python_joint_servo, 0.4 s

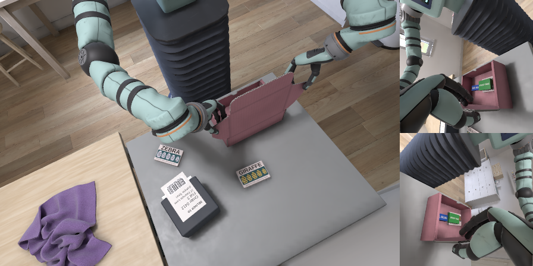R joints 66 31 -34 56 134 -116 -74, 567 -125 168, 25 24 -94, -70 71 0, 19, tips 13 23 105, 18 53 106, 3 56 105. L joints 71 37 -52 56 144 -104 -82, 566 122 168, 25 -25 -94, 71 70 0, 20, tips 13 -22 105, 18 -54 106, 4 -55 105. Torso joints 284. Base. Camera 843 -227 705, -46 8 -88, 43 89 -14
right.servo_j([1.144, 0.548, -0.595, 0.973, 2.337, -2.025, -1.283])
right.gripper.move(0.019)
right.move_thumb(0.013, 0.023, 0.105)
right.move_index(0.018, 0.053, 0.106)
right.move_middle(0.003, 0.056, 0.105)
left.servo_j([1.244, 0.648, -0.909, 0.973, 2.516, -1.817, -1.436])
left.gripper.move(0.020)
left.move_thumb(0.013, -0.022, 0.105)
left.move_index(0.018, -0.054, 0.106)
left.move_middle(0.004, -0.055, 0.105)
torso.move(0.284)
base.move(0.000, 0.000, 0.000)

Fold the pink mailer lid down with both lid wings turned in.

right.servo_j([1.144, 0.548, -0.595, 0.972, 2.336, -2.025, -1.284])
right.gripper.move(0.008)
right.move_thumb(0.013, 0.026, 0.104)
right.move_index(0.018, 0.042, 0.105)
right.move_middle(0.003, 0.054, 0.105)
left.gripper.move(0.008)
left.move_thumb(0.013, -0.025, 0.105)
left.move_index(0.018, -0.043, 0.106)
left.move_middle(0.004, -0.048, 0.105)
